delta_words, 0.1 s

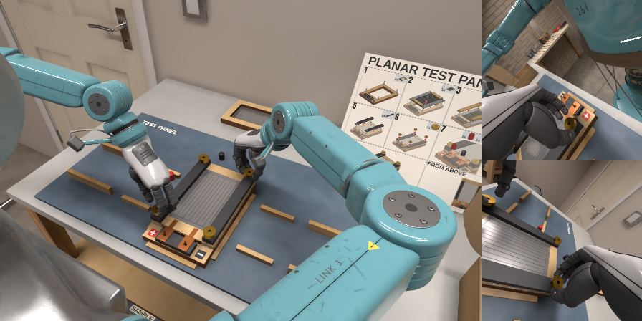R 22 545 567, 1 100 0, -62 1 79, 18, tips 14 29 124, 24 62 125, 6 61 124. L -172 529 458, 0 100 1, -77 -1 64, 31, tips 15 -24 124, 24 -70 125, 7 -70 125. Base. Camera 614, 0 67 74, 100 0 0

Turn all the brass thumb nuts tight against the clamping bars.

R left 1 cw 17 tipleft 1 close 15t502511498i499495499m500497499 L up 1 near 1 ccw 18 open 1t500501500i500500500m500499500
